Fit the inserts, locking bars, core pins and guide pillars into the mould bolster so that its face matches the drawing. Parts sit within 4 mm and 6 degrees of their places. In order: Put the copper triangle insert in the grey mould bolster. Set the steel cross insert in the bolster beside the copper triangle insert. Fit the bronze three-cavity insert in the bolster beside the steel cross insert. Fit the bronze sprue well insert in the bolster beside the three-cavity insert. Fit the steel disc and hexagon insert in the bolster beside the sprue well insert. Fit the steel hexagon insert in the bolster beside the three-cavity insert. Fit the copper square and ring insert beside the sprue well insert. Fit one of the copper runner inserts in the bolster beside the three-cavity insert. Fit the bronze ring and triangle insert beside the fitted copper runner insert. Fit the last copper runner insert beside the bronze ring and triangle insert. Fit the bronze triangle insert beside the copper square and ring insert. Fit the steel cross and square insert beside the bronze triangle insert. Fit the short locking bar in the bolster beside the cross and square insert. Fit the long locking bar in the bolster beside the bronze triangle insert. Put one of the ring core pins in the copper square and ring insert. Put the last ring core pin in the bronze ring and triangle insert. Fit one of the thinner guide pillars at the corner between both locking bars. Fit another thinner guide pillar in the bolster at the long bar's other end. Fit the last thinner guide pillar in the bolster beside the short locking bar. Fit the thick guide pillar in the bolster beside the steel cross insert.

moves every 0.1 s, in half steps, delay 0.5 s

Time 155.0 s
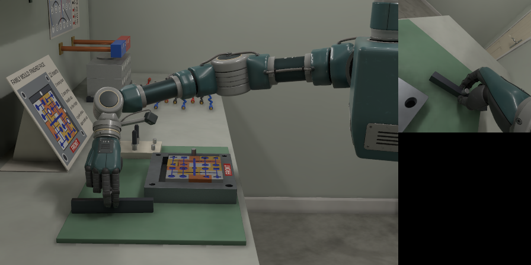C517 R453628523501600496505496400014t515532625i523561626m507561625r490540566l478539560e522564576

Rr500500497l501500498
Rl501500498
Rr500500497l500500498
Rm499485492r500500497l500500498
hold
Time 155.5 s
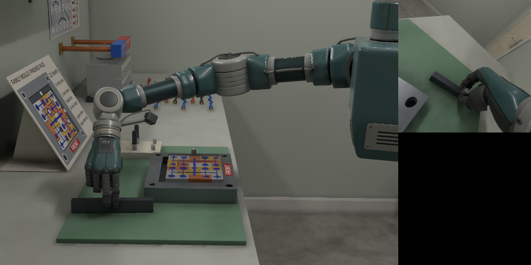C517 R453628524501600496505496400010t515534624i523559625m506559625r490540564l479539557e522564576

R504498495r500501498l500501498
hold
hold
Rt503531486r499501499l500501499
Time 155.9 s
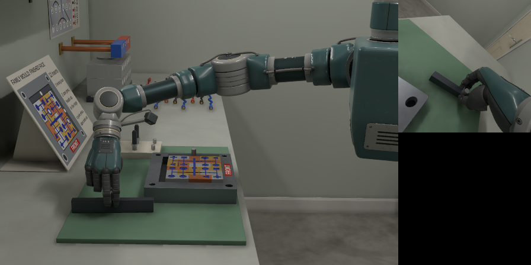C517 R453628524501600496505496400010t515534624i524559625m507559625r490540559l479539554e522564577

hold
R502486499
R502462499r500501499l500501499e496476501
R505434505500508500500
R514414516500520500500
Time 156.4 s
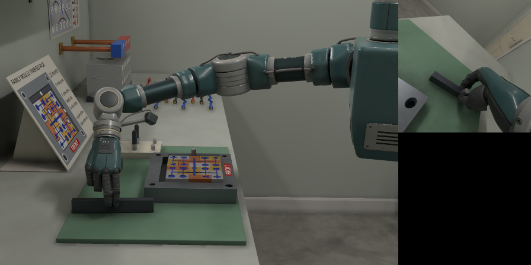C517 R453628523501600496505496400010t515534624i524559625m507559625r490541558l479541552e522564577

R524420534502534501500r500502499
R527444545502548501500e546450589
R529474552502554501500e555458586
R531490552500556500500e554462575
R531494552500558500500e555456565
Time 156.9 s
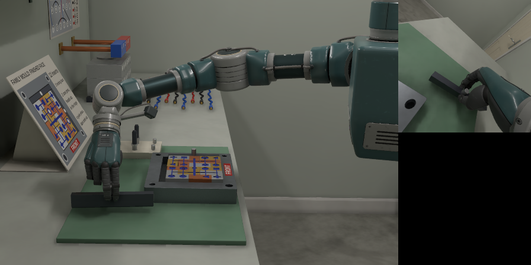C517 R453620524501600496502496400010t515534624i524559625m507559625r490542556l478542551e524557583

R531492552500558500500e553448554
R531494552499558502500e550444543
R531494552499558502500e544436529
R531494552500558500500e544436522
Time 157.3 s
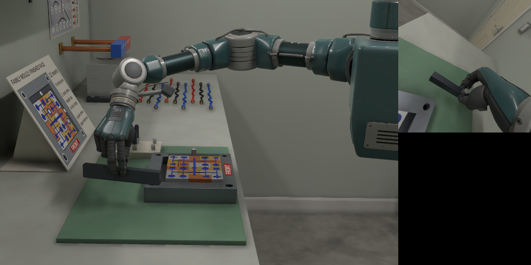C517 R458612534499600498469498405010t515534624i524559625m507559625r490543556l478542551e534548601

R533494553500558500500e540452519
R533496553500558500500e543488531
R531496552499558502500e545522539
R529496552499558502500e543536539
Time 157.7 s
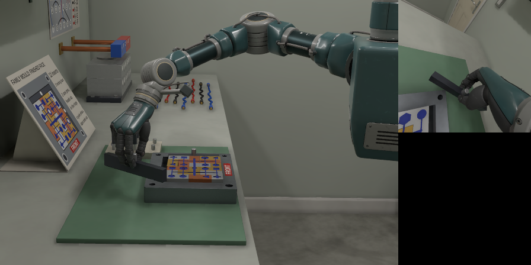C517 R463611544498600498437497422010t515534624i524559625m507559625r490543556l478542551e543539609

R529498552499556502500
R523504544499550502500
R519512530499536502500
R510514515499522502500
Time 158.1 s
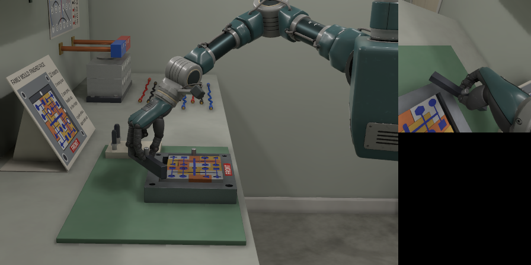C517 R469611555497600500412497453010t515534624i524559625m507559625r490543556l478542551e552530614

R505506505
hold
R502494499502500501500
hold
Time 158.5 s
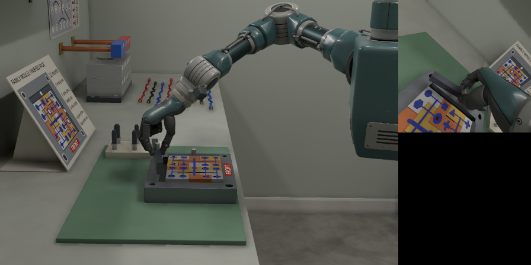C517 R475612567495600500401495490010t515534624i524559625m507559625r490543556l478542551e560536621

hold
hold
R501494496
hold
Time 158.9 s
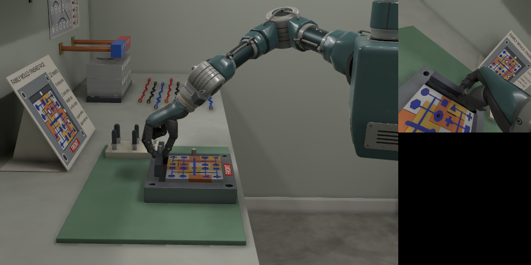C517 R476615569494600500400494500010t515534624i524559625m507559625r490543556l478542551e561538622

R502498499497498497500
R504502501493498496500
R506504502493500496500
R507504498i498487495m498484491
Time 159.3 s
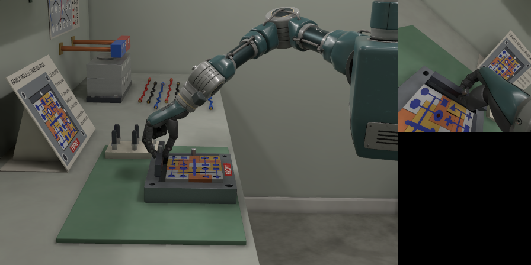C517 R476615569494600501400494500010t515534624i524559625m507559625r490543556l478542551e561538622

R509502496
R511500497
R515496498502500501500
R513496497
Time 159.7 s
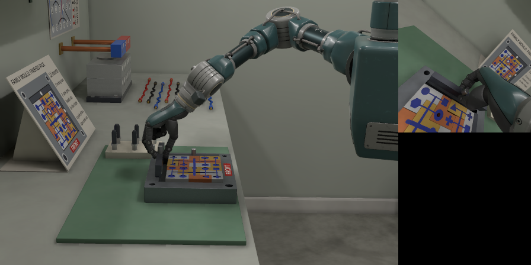C517 R476615569495600499400495499010t515534624i524559625m507559625r490543556l478542551e562538622

R509496496504500499500
R505498495506500500500
R504502493506500500500
R505502491504500499500
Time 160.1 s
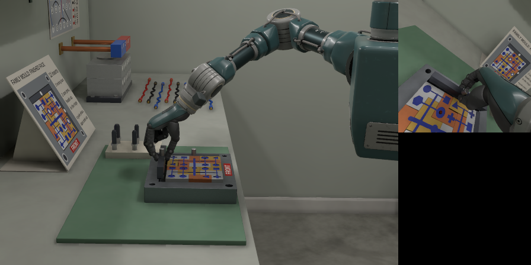C517 R478617570496600497400496500010t515534624i524559625m507559625r490543556l478542551e563540623

R505500491
R505498491
R504498493
R504500495496500501500
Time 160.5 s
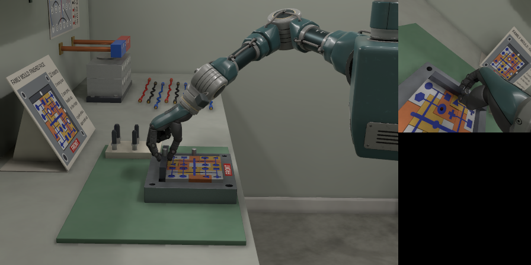C517 R479617570496600500400496500010t515534624i524559625m507559625r490543556l478542551e563539623

R503500497494500500500e504498501
R502502499494500500500
R501500498494500500500
R501498498
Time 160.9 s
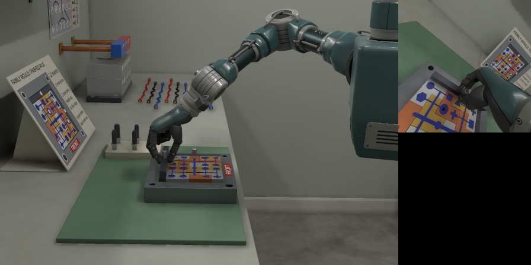C517 R479618569496600502400496499010t515534624i524559625m507559625r490543556l478542551e561540622

hold
hold
hold
hold
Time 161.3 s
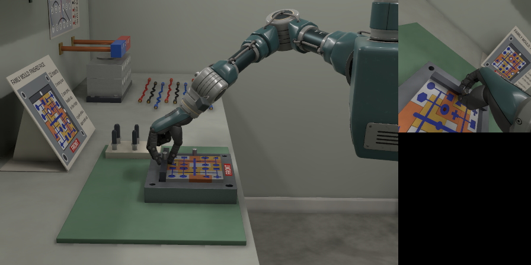C517 R479619569496600498400496500010t515534624i524559625m507559625r490543556l478542551e562540623

hold
R501502496t501516494i498493497m499492496
R503504497t501500500i500499500m500499500
R503502497t500499500i500501500m500501500
R502498499t500498500i500501500m500501500
R502478499t500497500i500502500m500502500
R502458499t500497500i500504500m500503500
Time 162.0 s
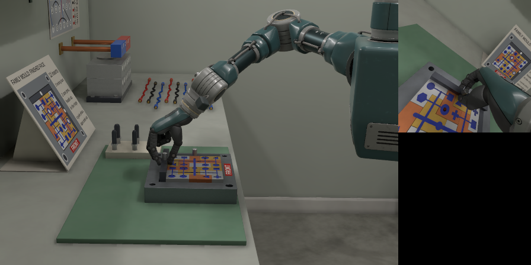C517 R479619569496600496400496500010t515534624i524559625m507559625r490543556l478542551e562540623

R503462497t500492500i500509500m500509500r500498504l501498502
Rt500492500r500499503l500499503
Rt500494500r500498507l501498506
Rr500500504l500499504
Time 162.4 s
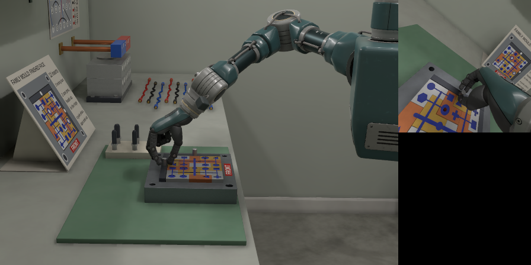C517 R479619569496600496400496500012t515533624i524560625m506560625r490543556l478542551e562540623

R501500498m500501500r500500504
Rr500500502l500500502
R500500500r500500502
hold
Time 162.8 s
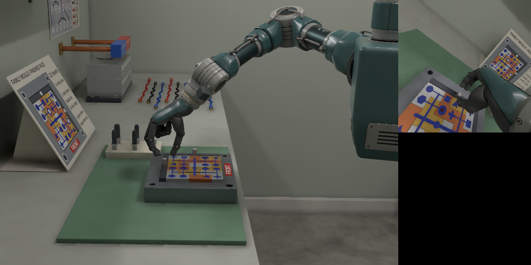C517 R479613569496600496400496500028t515525624i524568625m506568625r490542559l478541553e564538623

Rr500500502l500500501
Rr500499501
hold
Rr500499501l501500501
Rt500499501i499502501
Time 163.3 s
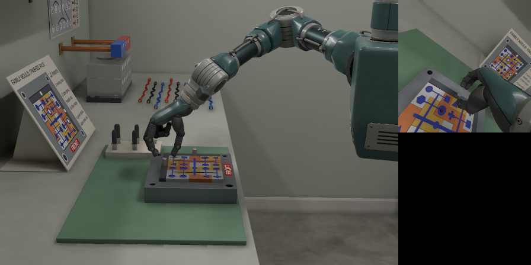C517 R479613569496600496400496500031t515524624i524569625m507570625r490541564l478540558e564538623

Rt500492501i498511502m499492496
Rt500479502i497523502m498478478
Rt500471500i494530499m499477463
Rt500472497i493525496m502483457l500499500
Rm502495471
Rm500498488
Rm500500495
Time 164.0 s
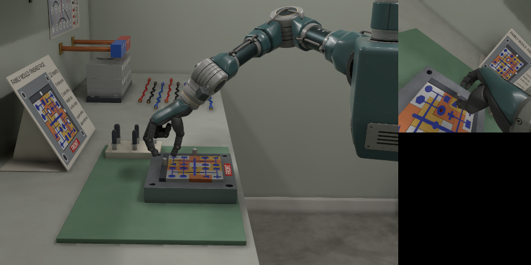C517 R479614569496600496400496500034t515522625i523573626m506568624r490540566l479540559e564538623

hold
hold
hold
hold
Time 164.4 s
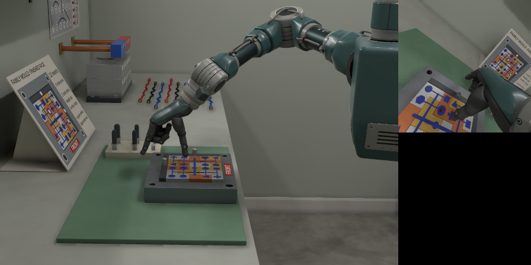C517 R479614569496600496400496500067t515491624i516601625m506544579r490540566l479539559e564538623

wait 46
R500482506500502500500t500508501i499498500
R497466520501506498500t500513501i499492500
R491462549501514498500t500516501i499490500e521480506
R485470577502522499500t500514500i500493499e526484509
R482484597502528499500t500514500i500492499e523492508
R480494602503532497500t500514500i500489500
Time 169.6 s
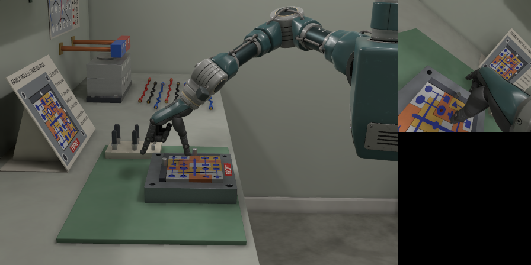C517 R479614569496600496400496500070t515488623i516602625m506544574r490540566l479539559e564538623

R479498604503532497500t500513500i500488500
R479500604502532499500t500511500i500487500
R479506604502532499500t500509500i500488500
R481516600502532499500t500501500i500495500e490506497
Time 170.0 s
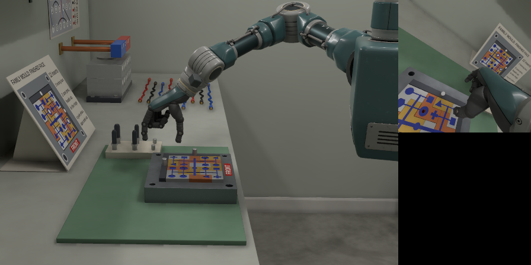C517 R476607584497600498401497514044t515508624i515590625m506544574r490540566l479539559e569534625

R483540584502526499500t501505499i501492499m500500499r500500499l500500499
R488560565504520499500t500499500i500498500m500500501r499500500l500501500
R494564536t500503500i500496500m500500501
R498550514502504501500t500501500m500500501l500500501
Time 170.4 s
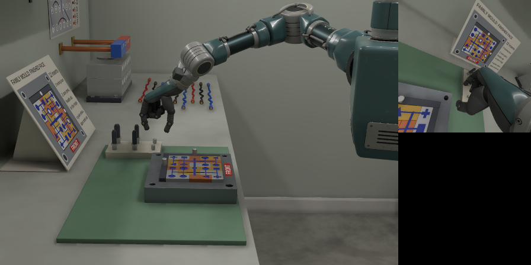C517 R471607606499600499407499536022t515522624i515574625m506544574r490540566l479539559e571536626

R500526500t501514497i502486496m500500498r500500498l500500499
R503508497t500501500i500498500m500500499r501500500l501500500
Rt500505499i500495499r501500500
Rt501510497i501490497m500500498r500501498l501500498
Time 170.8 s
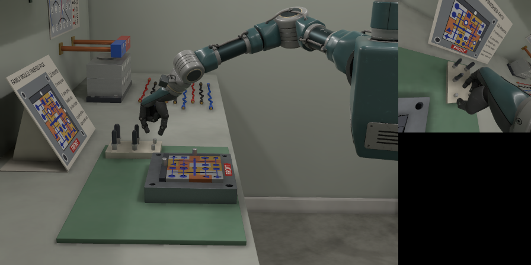C517 R469618621500600501413500549018t515524624i515570625m506543574r490540566l479539559e567540625

Rt500497501i499504501m500500501r500500501l500500501
Rr500500501
hold
hold
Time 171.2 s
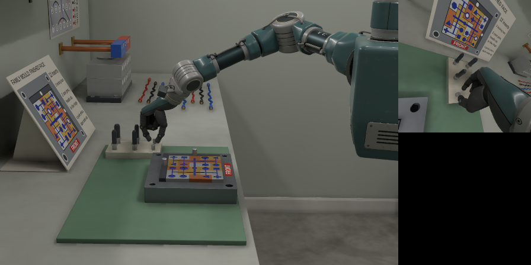C517 R469622621500600501413499550008t515531623i516563624m506543573r490540565l479539559e566542625

R501518496500502500500t500505500i500495500
R499534496499502502500t500506500i500495500
R499530496i500495500
Rt500504500i501495500
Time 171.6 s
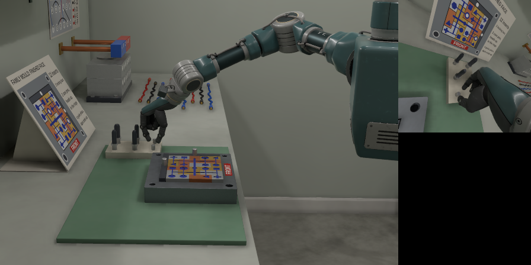C517 R469622621500600501413499550011t515529624i515565625m506543574r490540566l479539560e566542625

R501498496500500500500t500503500i501495500
Rt500503500i501495500
Rt500504500i501494500
Rt500502499i500496499r500500499l500500499
